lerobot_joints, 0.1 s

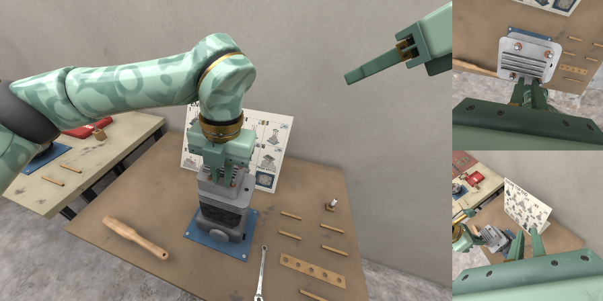R joints 129 67 -80 118 -104 87 -4, 492 -231 472, 59 40 -70, 57 -82 2, 15. L joints 108 15 -81 105 -122 122 30, 411 10 287, -1 0 -100, -34 -94 0, 15. Torso joints 266. Base. Head 0 41. Camera 180 1 568, 75 0 -66, 0 -100 0
{"right_j1.pos": 129.0, "right_j2.pos": 67.0, "right_j3.pos": -79.8, "right_j4.pos": 117.6, "right_j5.pos": -104.5, "right_j6.pos": 87.2, "right_j7.pos": -3.9, "right_grip.pos": 14, "left_j1.pos": 108.1, "left_j2.pos": 14.7, "left_j3.pos": -81.1, "left_j4.pos": 105.2, "left_j5.pos": -122.1, "left_j6.pos": 122.4, "left_j7.pos": 29.7, "left_grip.pos": 14, "t1.pos": 265.7, "forward.pos": 0.0, "left.pos": 0.0, "turn_left.pos": 0.0, "pan.pos": 0.1, "tilt.pos": 41.4}

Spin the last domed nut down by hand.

{"right_j1.pos": 129.1, "right_j2.pos": 67.0, "right_j3.pos": -79.7, "right_j4.pos": 117.7, "right_j5.pos": -104.5, "right_j6.pos": 87.3, "right_j7.pos": -3.8, "right_grip.pos": 14, "left_j1.pos": 107.8, "left_j2.pos": 15.4, "left_j3.pos": -80.5, "left_j4.pos": 107.6, "left_j5.pos": -122.2, "left_j6.pos": 122.5, "left_j7.pos": 31.4, "left_grip.pos": 14, "t1.pos": 265.7, "forward.pos": 0.2, "left.pos": -0.1, "turn_left.pos": 0.0, "pan.pos": 0.1, "tilt.pos": 41.4}
